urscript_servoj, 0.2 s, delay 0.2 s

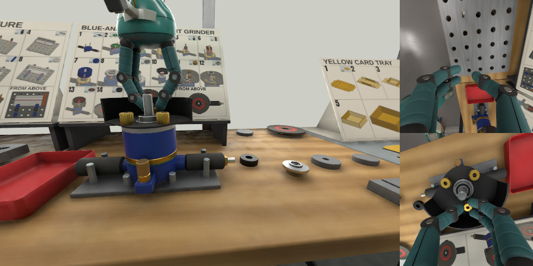R joints 123 35 -74 92 101 -93 7, 455 44 132, 0 0 -100, 22 98 0, 7, tips 0 -13 146, 12 11 147, -12 12 147. L joints 115 118 -74 113 -69 99 14, 372 452 195, 0 0 -100, 98 -17 0, 19, tips 0 19 145, 12 -18 146, -12 -18 147. Torso joints 394. Base. Head -6 16. Camera 190 -10 147, 96 -10 -27, -11 -99 0
servoj([2.1498, 0.6126, -1.2863, 1.6137, 1.7706, -1.6222, 0.1276]) # right
rq_move(241) # right
set_thumb([0.000, -0.013, 0.146]) # right
set_index([0.012, 0.011, 0.147]) # right
set_middle([-0.012, 0.012, 0.147]) # right
servoj([1.9998, 2.0575, -1.2972, 1.9752, -1.2030, 1.7219, 0.2374]) # left
rq_move(216) # left
set_thumb([0.000, 0.019, 0.145]) # left
set_index([0.012, -0.018, 0.146]) # left
set_middle([-0.012, -0.018, 0.147]) # left
set_torso([0.394])
set_base([0.000, 0.000, 0.0000])
set_head([-0.1072, 0.2759])

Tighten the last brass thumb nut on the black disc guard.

servoj([2.1417, 0.6047, -1.2472, 1.5922, 1.7632, -1.6647, -0.4426]) # right
rq_move(244) # right
set_thumb([0.000, -0.012, 0.146]) # right
set_index([0.012, 0.012, 0.147]) # right
set_middle([-0.012, 0.011, 0.146]) # right
servoj([2.0058, 2.0591, -1.2902, 1.9729, -1.2002, 1.7308, 0.2376]) # left
set_thumb([0.000, 0.020, 0.145]) # left
set_index([0.012, -0.019, 0.146]) # left
set_torso([0.392])
